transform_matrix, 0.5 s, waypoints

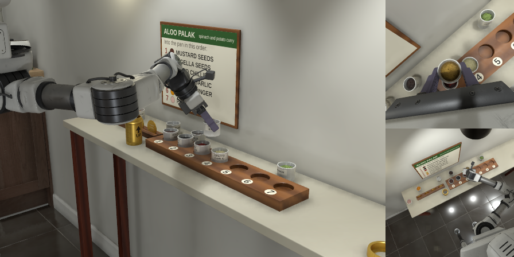R 784 -128 121, 54 -21 -81, -38 -93 -1, 50. Camera 27 -1226 536, 51 81 -31, 85 -53 0
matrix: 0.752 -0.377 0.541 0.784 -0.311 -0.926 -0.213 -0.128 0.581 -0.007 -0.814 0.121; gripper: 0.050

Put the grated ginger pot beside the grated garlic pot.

matrix: 0.659 -0.586 0.472 0.779 -0.480 -0.811 -0.336 -0.245 0.579 -0.005 -0.815 0.106; gripper: 0.040
